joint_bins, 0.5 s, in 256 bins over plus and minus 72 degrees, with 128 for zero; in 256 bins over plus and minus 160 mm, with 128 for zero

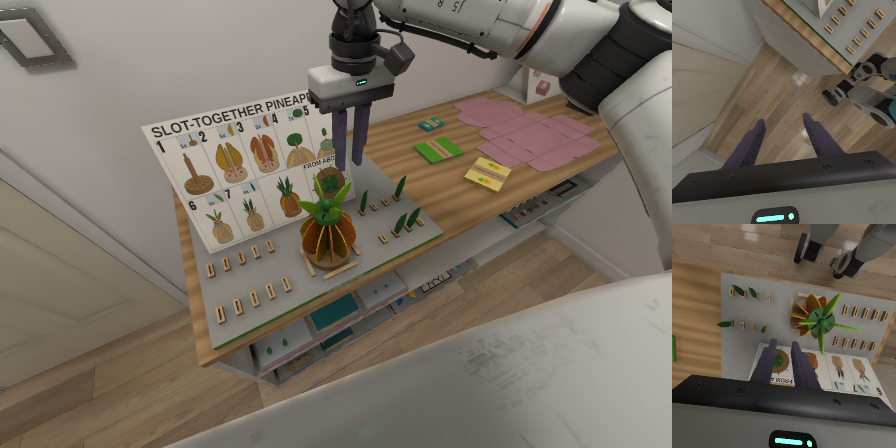R joints 101 33 -87 86 -82 99 -137, 507 -168 236, 0 0 -100, -18 98 0, 27. L joints -12 126 14 87 125 -91 -28, 406 472 332, 0 0 -100, -57 -82 0, 70. Torso joints 369. Base. Head -18 52. Camera 141 -23 531, 59 -19 -79, -31 -95 0

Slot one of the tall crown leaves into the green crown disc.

109 140 121 126 113 109 113 53 128 128 128 128 128 128 128 139 128 128 128 128 128 128
